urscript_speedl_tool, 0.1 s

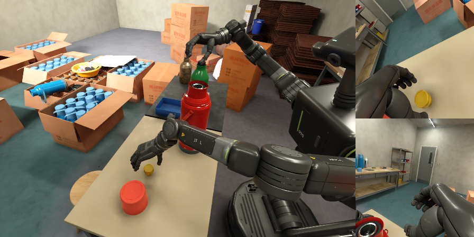R 84 232 710, -42 71 -56, -88 -47 5, 40, tips 14 19 125, 21 74 125, 4 74 126, -12 75 121, -27 77 109. L -95 566 433, 0 100 0, 100 0 0, 66, tips 15 -7 124, 21 -87 126, 4 -87 125, -12 -88 122, -28 -90 109. Camera 634, 2 62 79, 100 -4 0

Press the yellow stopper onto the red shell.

speedl(in_tool([0.000, 0.000, 0.000, 0.00, 0.00, 0.00]), a=5) # right
rq_move(150) # right
set_thumb([0.000, 0.000, 0.000]) # right
set_index([0.000, 0.000, 0.000]) # right
set_middle([0.000, 0.000, 0.000]) # right
set_ring([0.000, 0.000, 0.000]) # right
set_little([0.000, 0.000, 0.000]) # right
speedl(in_tool([0.001, -0.010, 0.077, 0.00, 0.00, 0.00]), a=5) # left
rq_move(107) # left
set_thumb([0.000, -0.015, 0.000]) # left
set_index([0.000, 0.011, 0.000]) # left
set_middle([0.000, 0.012, 0.000]) # left
set_ring([0.000, 0.013, 0.000]) # left
set_little([0.001, 0.019, 0.001]) # left
